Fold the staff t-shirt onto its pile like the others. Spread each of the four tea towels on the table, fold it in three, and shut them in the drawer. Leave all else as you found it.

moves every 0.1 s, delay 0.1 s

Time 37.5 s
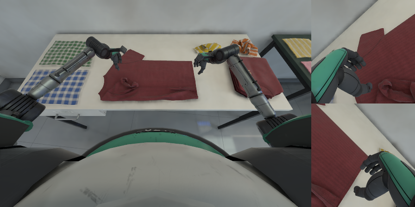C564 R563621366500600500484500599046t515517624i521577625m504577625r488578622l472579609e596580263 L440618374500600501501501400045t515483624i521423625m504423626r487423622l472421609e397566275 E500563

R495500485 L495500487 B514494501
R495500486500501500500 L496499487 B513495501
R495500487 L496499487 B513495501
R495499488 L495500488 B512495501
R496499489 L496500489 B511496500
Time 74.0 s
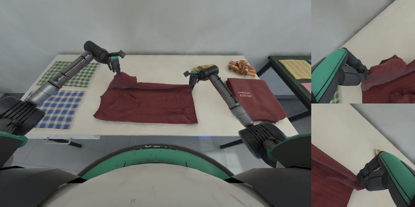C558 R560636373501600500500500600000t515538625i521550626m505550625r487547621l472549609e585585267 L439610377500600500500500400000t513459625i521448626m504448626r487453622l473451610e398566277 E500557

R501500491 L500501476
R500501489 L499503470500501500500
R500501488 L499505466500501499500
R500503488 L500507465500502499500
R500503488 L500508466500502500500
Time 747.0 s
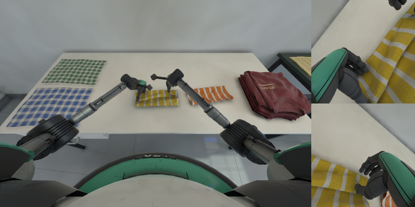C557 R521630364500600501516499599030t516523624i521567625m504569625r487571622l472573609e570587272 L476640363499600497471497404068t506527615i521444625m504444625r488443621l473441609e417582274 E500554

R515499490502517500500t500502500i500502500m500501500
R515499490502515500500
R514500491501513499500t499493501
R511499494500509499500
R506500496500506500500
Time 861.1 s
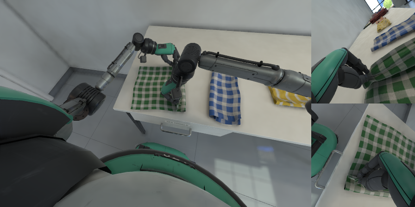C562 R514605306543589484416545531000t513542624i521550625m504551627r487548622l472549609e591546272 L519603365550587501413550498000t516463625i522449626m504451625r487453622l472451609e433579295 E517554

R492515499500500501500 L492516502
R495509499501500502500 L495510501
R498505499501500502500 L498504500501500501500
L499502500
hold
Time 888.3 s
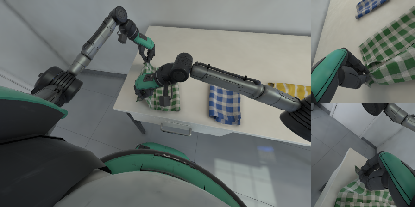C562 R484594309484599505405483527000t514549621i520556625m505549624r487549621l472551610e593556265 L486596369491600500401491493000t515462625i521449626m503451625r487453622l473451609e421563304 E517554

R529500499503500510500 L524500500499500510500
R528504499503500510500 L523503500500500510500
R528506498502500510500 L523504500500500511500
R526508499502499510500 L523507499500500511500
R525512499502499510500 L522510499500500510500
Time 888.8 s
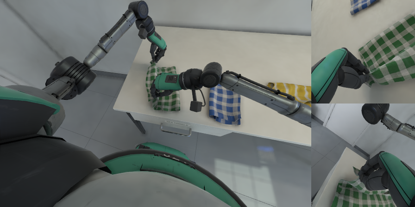C562 R498594309467594509410466526000t514549621i520556625m505549624r487549621l472551610e606560249 L497596369473596499404473493000t515462625i521449626m503451625r487453622l473451609e434559310 E517554

R523516500503500510500 L519514500500500510500
R520519500503500510500 L517516501499500510500
R517522499503500510500 L515519500499500510500
R515522499503500509500 L514520500500500509500
R514518498 L514516499
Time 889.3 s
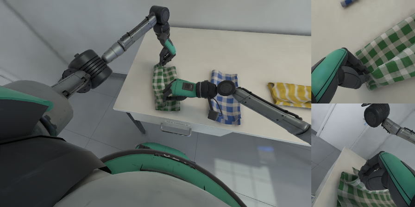C562 R508602309452587513416451524000t514550621i520557625m505549624r487549621l472551610e608565238 L505603369458591497410458494000t515462625i521449626m503451625r487453622l473451609e446557312 E517554

R512512498 L515508498501500500500
R508506498 L512503498501500497500
R505503498499500499500 L508501498500500497500
hold
L502500499
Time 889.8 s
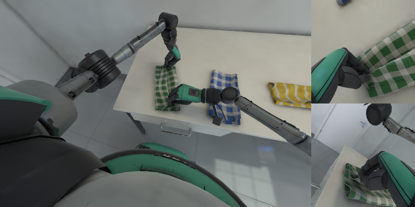C562 R513608308449585514418447523000t514550621i520557625m505549624r487549621l472551610e609568232 L511608368456590498410456494000t515462625i521449626m503450625r487453622l473451609e452557311 E517554

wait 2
Rt505522488 Lt505464482
Rt503513493i500489495m500497498r500503501l500503500 Lt503473488i498514494m501503497r500496500l499497500
Rt502496500i501498498m499506500r500508500l500508500 Lt501492496i499500498m501494499r500494499l499490501
Rt501483503i501505500m500508500r500510500l500509500 Lt500505500i500490500m501489500r500489500l499489500
Rt500480504i500506501m500508501 Lt500509500i501488500m500489500r501492500l500487500
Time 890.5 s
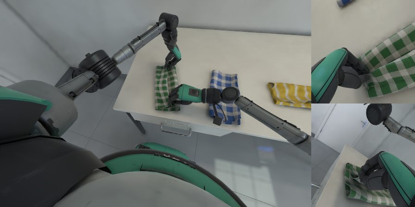C562 R513608308450585514418448523000t515549620i521557624m504552624r487554621l472556609e608568233 L512608368457590498410457494000t515461624i521446626m504446625r487448621l472445610e452558311 E517554

Rt499484504m500509502r500507500l500507500 Lt501511501i500490499m500491500r500491500l501493499
Rt500494501m500506501 Lt500505500i500496499m500497500r500494500
Lt500501500i500500499l500499500
Lt500499500i500501500
hold
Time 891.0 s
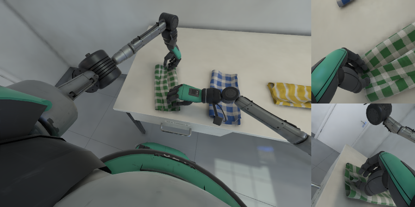C562 R513608308450585514418448523017t515531624i521563626m504563625r487562621l472565610e608568233 L512608368457590498410457494017t515469624i521437625m504437625r487437622l472435609e452558311 E517554

hold
R503499499500499498500 L502499500500500498500
R505498499499499496500 L504498500500500496500
R507496500498499492500e507485508 L507496499501500492500
R507493500497499489500 L508494498501500489500
R503489502497497486500 L503491498501501486500
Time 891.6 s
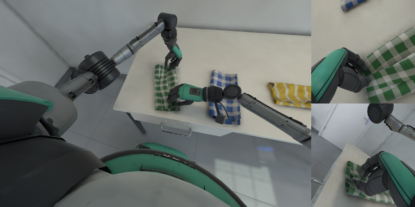C562 R516607308458590511413457523017t515531624i521563626m504563625r487563621l472565610e611563235 L514607368466594498406466493017t515469624i521437625m504437625r487437622l472435609e450559311 E517554

R496486503496496484500 L496487499501501486500
R489485507496495483500 L489485498500502486500e471507496
R484485509496495483500 L485486496500502486500
R481490510497495485500 L482491495500502488500
R481495510499494488500 L482496495500502490500
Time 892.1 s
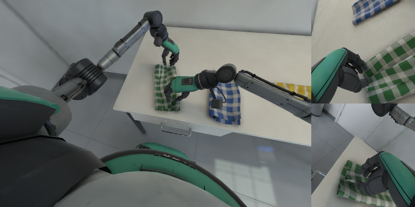C562 R512601310482598503403481518017t515531624i521563626m504563625r487563621l472565610e608557248 L511601366487599500401487496017t515469624i521437625m504437625r487437622l472435609e439563309 E517554

R480499511499494490500 L482499495500502491500
R478500513499494491500 L481501494500502492500
R478501513499495492500e473492530 L480502494500502493500
R480502512500495493500 L482503494500502494500
R485502509500496495500 L487502495500501496500
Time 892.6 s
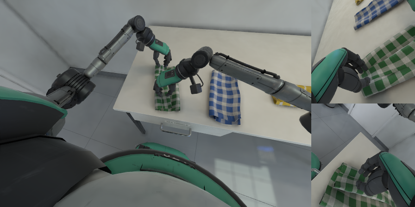C562 R501601317499600500400499507017t515531624i521563626m504563625r487563621l472565610e593553267 L501601363503600501400503500017t515469624i521437625m504437625r487437622l472435609e425568302 E517554

R490501506 L492502497499501498500
R496500503500499499500 L496500499
hold
L500500499500500500500
hold
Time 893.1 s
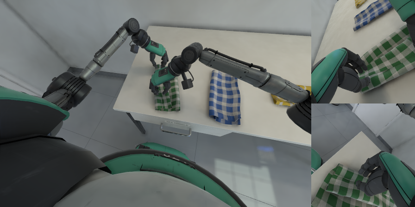C562 R499602318502600500400502505017t515531624i521563626m504563625r487563621l472565610e589552270 L499602363505600500400505500017t515469624i521437625m504437625r487437622l472435609e423569301 E517554

Rt500502500i500496500m500497500r500498500l501496500 Lt500498500i500501500m500502500r500503500l500503500
R499501498t500504500i500494500m500495500r500495500l501494500 L499501499500501500500t500496500i500503500m500504500r500505500l500505500
R498503497i500494500m500495500l500494500 L497502497500502499500m500504500r500505500l500505500
R498504497t500504501i500494500m500495500r500495500l500494500 L496503495500502499500t500496500i500503500m500504500r500505500l500506500
R498503497500499500500i500494500m500495500r500495500l500494500 L496503495500502500500t500496500i500503500m500504500r500505500l500506500
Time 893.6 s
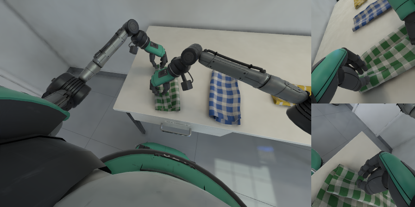C562 R498603318502600500400502505007t516535624i521556626m504557625r487557621l472558610e589553270 L498603361506600500400506502009t515465624i521440625m504442625r487443622l472441609e422569300 E517554

R498503496t499504500i500494500m500495500r500495500l500495500 L496503495500503500500i500503500m500504500r500505500l500506500
R498503496t499506500m500495500r500495500 L496504496500503499500t500496500i500504500m500504500r500505500
R498504497500499500500t500506500 L496504496500503499500t500496500i500504500m500505500
R498504497t501509497i500495498m500498499 L496503496t500496500i500504500m500504500
R497503497t502517493i499490496m500495498 L496503495500502500500t500496500i500504500m500503500
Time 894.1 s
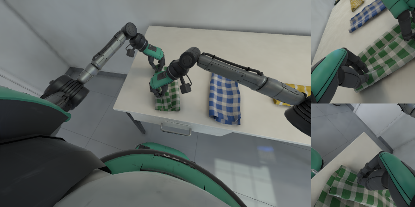C562 R497605316502600500400502503000t515541625i521551626m504551625r487551622l472553610e589554270 L496605359507600500400506507000t515459624i521446625m504448625r487449622l472447609e420570298 E517554

R498503497t502518492m500495497 L496503495500503500500i500504500
R498503497500499500500t502514495i499492497m500496499 L496503495500503500500t500492497i500504498m500502499
R498504497t501504499i500496499m500499500 L497503496500502499500t502480491i499510495m500506497
Rt501501499i500497499 L498502497t501487495i499506497m500504498
Rt501500499i500498499m500500499 L499501499500501500500t500498500i500502500m500501500
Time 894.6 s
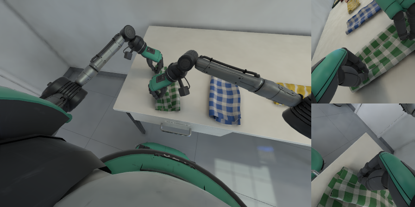C562 R496606315502600500400502502000t514543624i522552626m504550625r487551621l472553610e589555270 L495606357507600500401507511000t515455623i521447625m504451625r487449622l472447609e419571297 E517554

R500499499 Li500502500
Rt501504499i500499500
R501501500 L500501500
R500508500 L500508500t501496499
R500514500m500499500 L500514500
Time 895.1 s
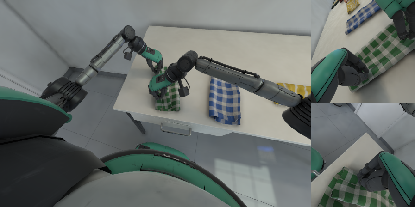C562 R496607315502600500400502502000t514541624i522551626m504550624r487551621l472553610e589555269 L495607357507600500401507511000t515457624i521446626m504450625r487449622l472447609e419571297 E517554

R500512499 L500512499
Lt502485494i499509497m501505498r500504500l500504500
R500500500t501509497i499492497m500498499r500496500l500496500 Lt504473486i498516493m501508496
Rt503522491i498485494m501495498 L500499500t505468482i498519491m501510495
R500500500t505533483i497479490m501492496 L500500500
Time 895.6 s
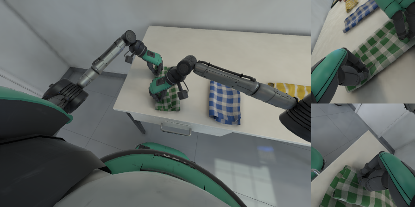C562 R496610314502600500400502502000t514542624i522550626m504549625r487549622l472551610e588557269 L495610357507600500401507511000t514453623i520446626m504451625r487453622l472450610e419572296 E517554

R500503500t505532483 L500503500t505471483
R500506500i495483491m500491495 L500505500t505472484
R500507500i497482491 L500507500
R500507500 L500506500
Ri497482490 L500504500
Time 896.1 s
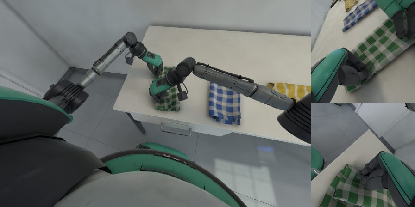C562 R496613315502600500400502502000t512548622i521547624m502550625r487547621l472549610e588558269 L495613357507600500401507511000t514451622i522447626m504452625r487453622l472451609e419573296 E517554

hold
hold
Rt507527485i497483491
hold
hold
hold
hold
hold
hold
hold
hold
hold
hold
R500501500
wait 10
Rt505518490
Rt500484502
Rt499478504
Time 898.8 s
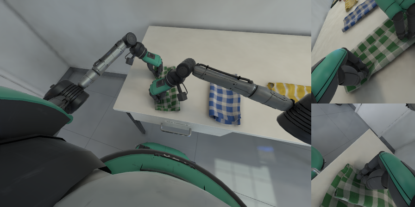C562 R496613315502600500400502502000t512549622i521546624m502549624r487547621l472549610e588558269 L495613358507600500401507511000t514451622i522447626m504452625r487453622l472451609e419573296 E517554

Rt496467505m503492496
Rt496465503
Rt497465500
Rt497466495
Rt497472494
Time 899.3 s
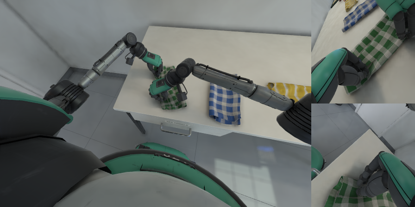C562 R496613315502600500400502502014t506506625i518529615m505541620r487547621l472549610e588558269 L495613357507600500401507511000t514451622i522447626m504452625r487453622l472451609e419573296 E517554

Rt497478493
Rt498483492
hold
hold
Lt503482491i498509496m501499499r500494500l499496500
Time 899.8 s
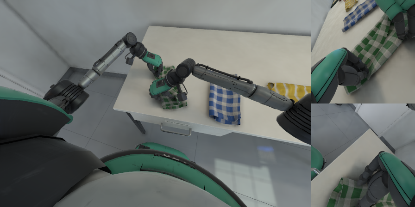C562 R496614315502600500400502502046t503474615i518529615m505540620r487547621l472549610e588558269 L495613357507600500401507511000t514451622i522447626m504452625r487453622l472451609e419573296 E517554

Lt498514502i498493501m501493500r501493500l499494500
Lm501493500r501493500l496488503
Li499485503m500490502r502485505l497487502
Li500485503m500486506r501486504l498487502
Li501485502m500486505r500485504l499486500
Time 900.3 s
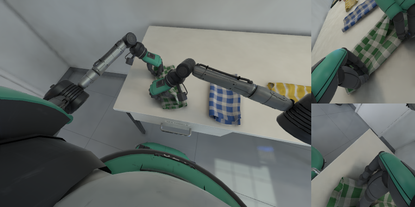C562 R496613315502600500400502502047t502473614i518529615m505540620r487547621l472549610e588558269 L495613358507600500401507511004t513462624i520442626m505445625r489443623l469439612e419573296 E517554

Li501485501m500485504r499485502l500486500
Li501485500m500485504r499485502l500486499
L500504499i501485500m500485504r499485501l501486498
Li501485499m500485503r499485500l503488497
Li500486498m500485503r499485499l504491497
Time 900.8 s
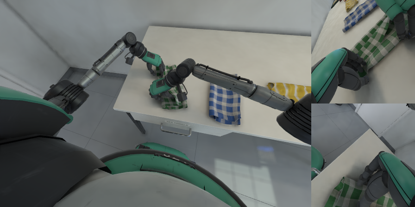C562 R496613315502600500400502502047t502473614i518529615m505540620r487547621l472549610e588558269 L495612358508600501401508511027t513465624i521414629m505431629r488416628l469415611e419573296 E517554

Li500491498m500485502r499485498l503493497
Li500493498m500485502r499486497l501495498
Li500494498m500484501r499488497l500495498
Lm500484501r500490496l499495498
R501499500500500501500 Lm500484500r500491496l499495498
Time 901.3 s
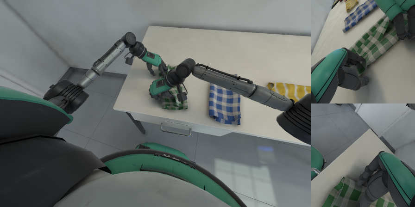C562 R496613315502600500400502502047t502473614i518529615m505540620r487547621l472549610e588558269 L495612358508600501401508511039t512465624i521405627m505418630r487396625l473407608e419573296 E517554

R501498500500500503500 Li501493498m500484499r500491496l499495498
R501495500501500506500 Lm500484498r499490495l499495498
R502492500501501510500 Li501493498m500484497r499491495l499495497
R503490500500501513500 Li500494498m500484497r499491495l499495497
R504491499500501515500 Lt501500499i500494497m500485495r499492495
